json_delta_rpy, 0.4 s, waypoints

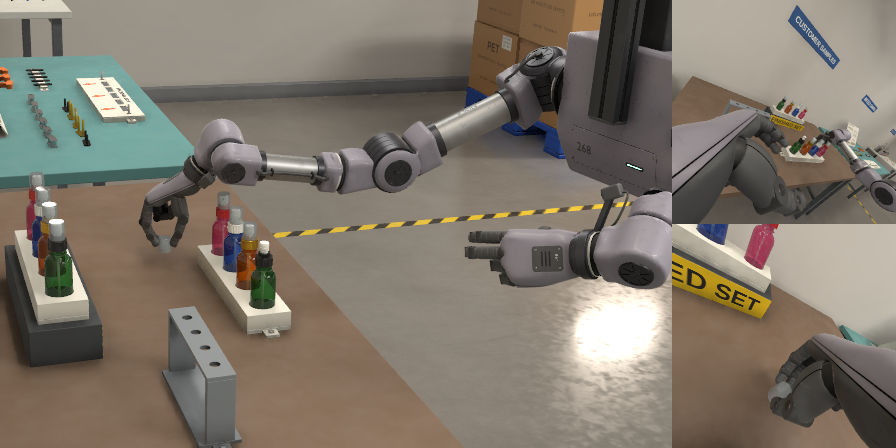R 712 -496 39, 1 0 -100, 78 -63 1, 17, tips 15 31 124, 22 63 125, 5 63 125, -11 40 62, -27 38 56. L 501 203 251, -26 -90 -34, -96 28 0, 63, tips 15 -8 125, 24 -86 125, 5 -86 126, -11 -40 66, -27 -38 59. Base. Camera 1465 1259 787, -51 -79 -35, -85 53 5

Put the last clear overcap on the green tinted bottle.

{"right": {"position": {"x": 0.0, "y": -0.2, "z": 35.6}, "grip": 0.03, "thumb": {"thumb_x": 1.1, "thumb_y": 12.0, "thumb_z": -3.0}, "index": {"index_x": -1.0, "index_y": -6.9, "index_z": -2.0}, "middle": {"middle_x": 0.0, "middle_y": -6.6, "middle_z": -2.8}, "ring": {"ring_x": 0.0, "ring_y": 0.5, "ring_z": -4.3}, "little": {"little_x": 0.0, "little_y": 0.5, "little_z": -2.9}}, "left": {"position": {"x": 0.1, "y": -0.1, "z": 0.0}, "grip": 0.65, "thumb": {"thumb_x": 0.0, "thumb_y": 0.2, "thumb_z": -0.1}, "index": {"index_x": -0.2, "index_y": -0.7, "index_z": -0.1}, "middle": {"middle_x": 0.0, "middle_y": 0.2, "middle_z": 0.0}, "ring": {"ring_x": -0.3, "ring_y": -0.7, "ring_z": -0.2}, "little": {"little_x": -0.2, "little_y": 0.1, "little_z": -0.6}}}
